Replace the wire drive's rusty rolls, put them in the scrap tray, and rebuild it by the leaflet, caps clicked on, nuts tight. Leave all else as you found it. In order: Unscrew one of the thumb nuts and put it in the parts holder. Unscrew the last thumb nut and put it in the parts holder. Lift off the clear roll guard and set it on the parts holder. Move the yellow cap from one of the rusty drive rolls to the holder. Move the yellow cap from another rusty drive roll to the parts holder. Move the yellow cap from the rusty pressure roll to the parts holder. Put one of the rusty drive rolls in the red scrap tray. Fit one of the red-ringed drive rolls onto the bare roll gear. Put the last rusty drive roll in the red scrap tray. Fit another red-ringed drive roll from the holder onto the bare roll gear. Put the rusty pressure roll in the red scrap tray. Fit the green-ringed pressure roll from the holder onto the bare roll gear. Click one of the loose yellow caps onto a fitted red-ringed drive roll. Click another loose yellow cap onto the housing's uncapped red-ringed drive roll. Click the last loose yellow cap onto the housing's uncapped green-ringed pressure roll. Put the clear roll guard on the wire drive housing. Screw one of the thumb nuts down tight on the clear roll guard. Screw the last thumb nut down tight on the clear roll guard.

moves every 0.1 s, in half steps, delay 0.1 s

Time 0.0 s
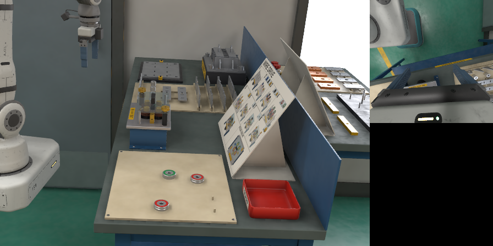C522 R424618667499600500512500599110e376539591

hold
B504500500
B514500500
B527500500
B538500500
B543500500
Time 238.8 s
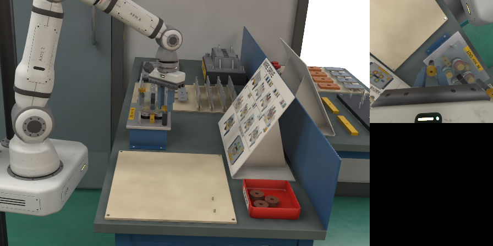C522 R493639617500600500425500566025e415540588

R501500501499628499500
R501500501499628499500
R501500501500628497500
R503500500500630497500
R503500500501630499500
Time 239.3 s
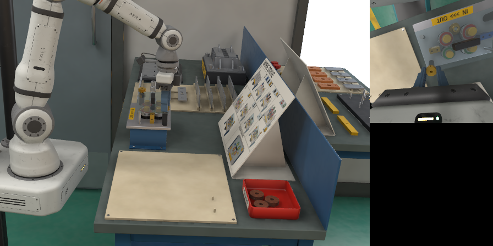C522 R493639617500600500526500596025e415540588

R503500500501628499500
R503500500501628499500
R503500500500628497500
R501500499500630497500
R501500499500628497500
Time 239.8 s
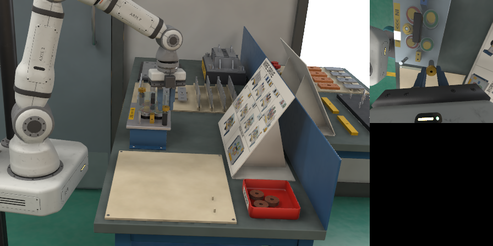C522 R493639617500600500598500518025e416540588

R501500499501626499500
R500500500500614497510
R500500500499574499500
R500500500500530500500
R500500500500506500500
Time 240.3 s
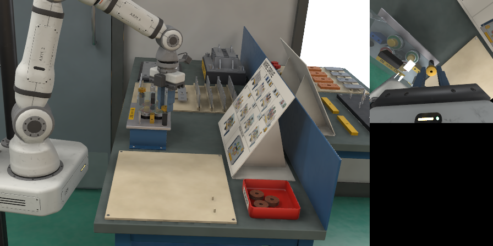C522 R493639617500600500577500436032e415540588

R500498500500492500500
R500498500500452500500
R500500500500410500500
R500500500500382500500
R500500500500374500500
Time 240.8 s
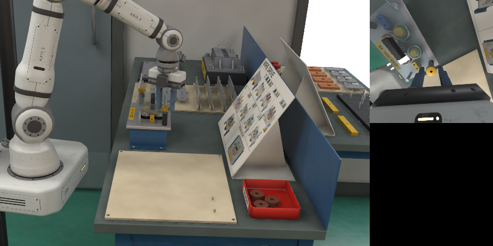C522 R493639617500600500596500471035e415540588

R500500500500372500500
R500500500499372501500
R500500500499372501500
R500500500500372500500
R500500500500372500500
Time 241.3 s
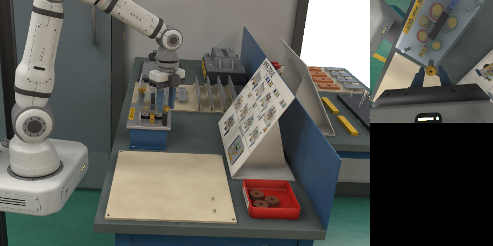C522 R493639617500600500568500573035e415540588

R500498500499372501500
R500498500499370501500
R500500500500370503500
R499500499501372501500
R500500500500372500500
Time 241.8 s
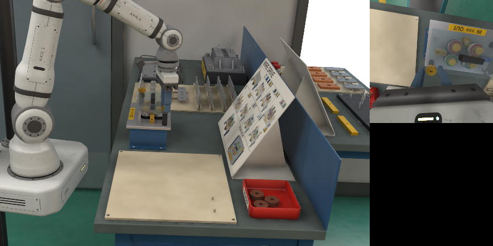C522 R493639617500600500463500593035e415540588

R500500500500372500500
R500500500499372501500
R500500500499372501500
R500500500500372500500
R500500500500372500500
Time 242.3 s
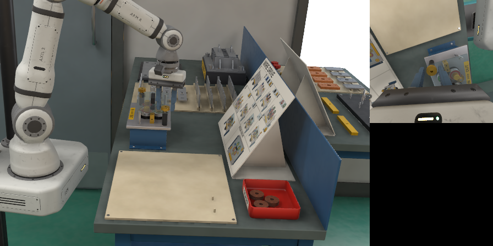C522 R493639617500600500400500507035e416540588

R500500500500372500500
R500500500500370500500
R500498500500372500500
R500498500499374501500
R500500500499386501465
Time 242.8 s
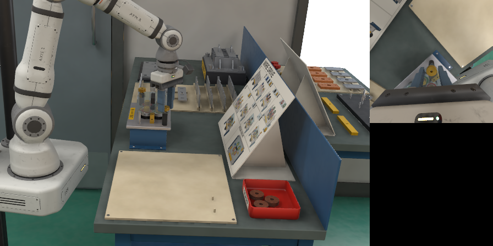C522 R493639617500600500450500414035e415540588

R500500500500426500500
R499500499500470500500
hold
R500500500500508500500
R500500500500548500500
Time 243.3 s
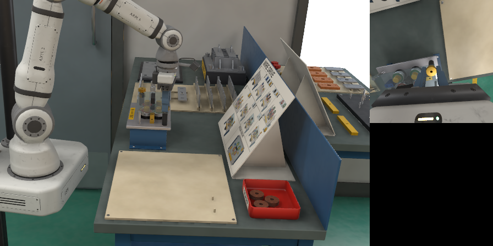C522 R493639617500600500491500400025e415540588

R500500500500590500500
R500500500501618499500
R500500500501626499500
R501500501501628499500
R501500501501628499500
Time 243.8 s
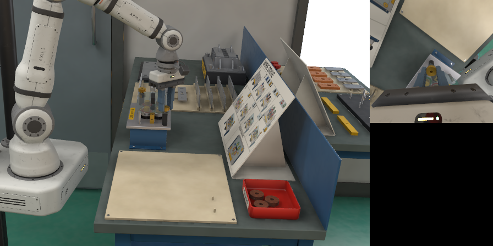C522 R493640617500600500419500441025e415540588

R501500501500628497500
R501500501500628497500
R501500501500628497500
R501500501500630497500
R501500501500630497500
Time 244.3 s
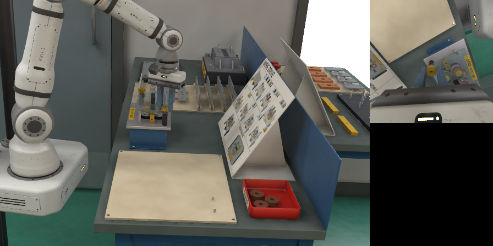C522 R493640617499600500412500547025e416540588

R501500501500628497500
R501500501500628497500
R501500501500628497500
R503500500500630497500
R503500500499628499500
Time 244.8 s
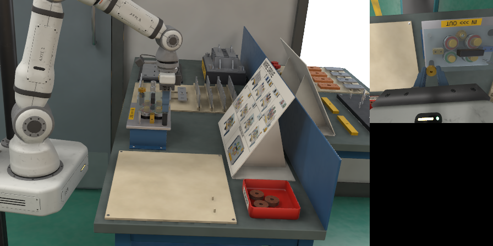C522 R493640617500600500504500600025e415540588

R503500500499628499500
R503500500500628497500
R503500500500630497500
R503500500500630497500
R501500499501626499500
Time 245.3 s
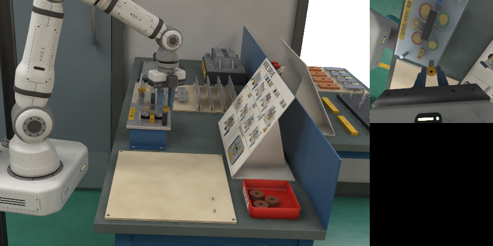C522 R493640617500600500592500539025e416540588

R501500499500622497500
R501500499499610499500
R501500501500596500500
R501500501501572499500
R501500499501548499500
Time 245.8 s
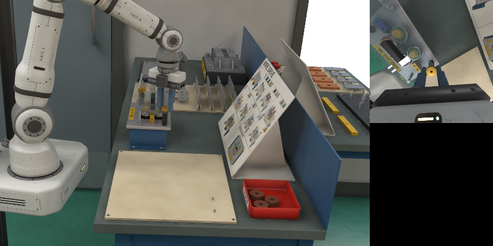C522 R493640617500600500587500450025e416540588

R501500499500526500500
R500500500
hold
hold
R500500500499516499500
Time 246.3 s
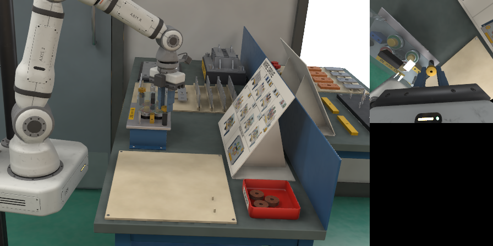C522 R493640617500600500578500438025e416540588

R500500500499526499500
R500500500500522500500
hold
hold
R500500500500502500511
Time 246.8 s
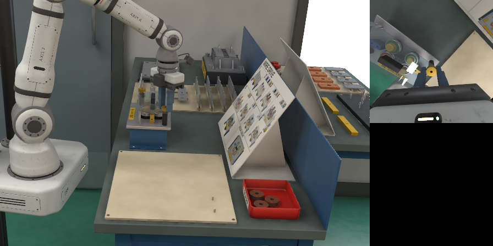C522 R493640617500600500570500429025e416540588

hold
hold
hold
R500496500
R500486500
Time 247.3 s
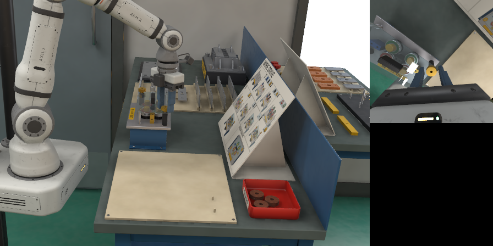C522 R493640617500600500570500428036e416540588

R500472500500498500500
R496448498500494500500
R492426497500484500534
R478420491500454500500
R464428485500422500500
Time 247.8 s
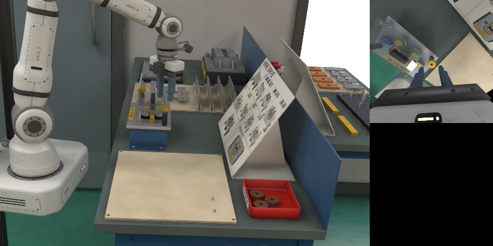C522 R492628617500600500575500434042e411539587

R451440480500398500500
R447446479499390501500
R451454480499396501500
R459462484499412501500
R471474489500436503500
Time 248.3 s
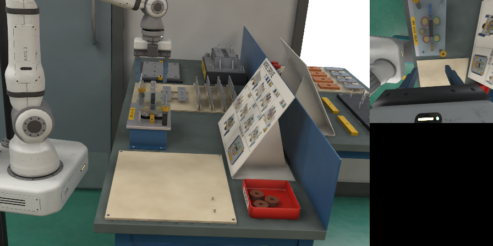C522 R480614612501600500599499515070e396538581

R482484493500460503500
R492492497499480501500
R497496497500494500500
R500500500
hold
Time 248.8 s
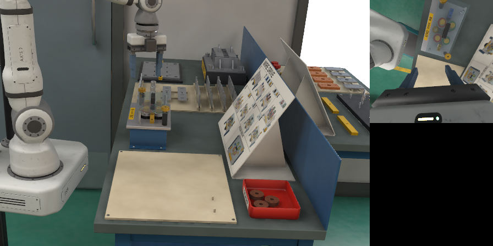C522 R477611611500600500592500539070e391538579

hold
hold
hold
hold
hold
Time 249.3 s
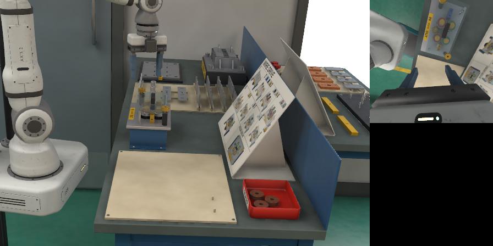C522 R477611611500600500592500539070e391538579

hold
hold
hold
hold
hold
